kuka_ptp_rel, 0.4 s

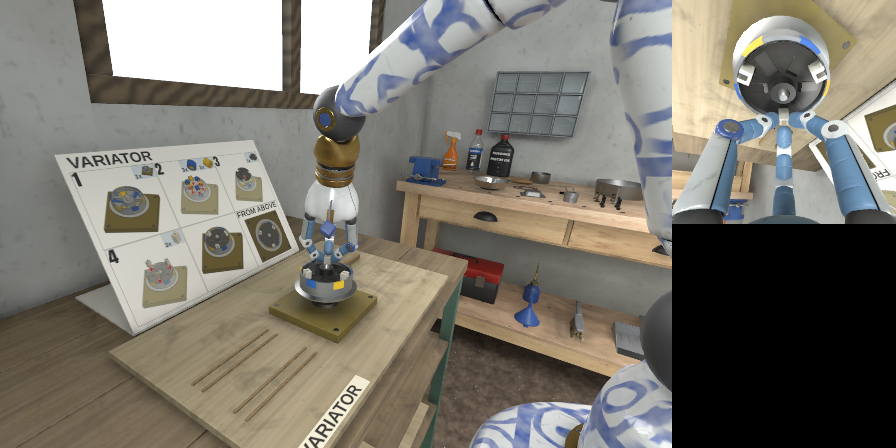R joints 1 17 -8 106 -12 45 0, 525 -115 105, 18 -22 -96, 98 0 18, 9, tips 0 -14 146, 12 7 147, -7 4 144. Torso joints 482. Base. Camera 218 374 356, 49 -81 -32, -85 -53 5

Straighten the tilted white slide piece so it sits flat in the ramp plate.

PTP_REL {A1 -0.01, A2 0.10, A3 -0.01, A4 0.10, A5 -0.02, A6 -0.19, A7 0.06}
GRIP(15.0)
SET_thumb({thumb_x 0.0, thumb_y -5.7, thumb_z 0.9})
SET_index({index_x 5.2, index_y 3.9, index_z 1.4})
SET_middle({middle_x -3.3, middle_y 2.0, middle_z 0.3})
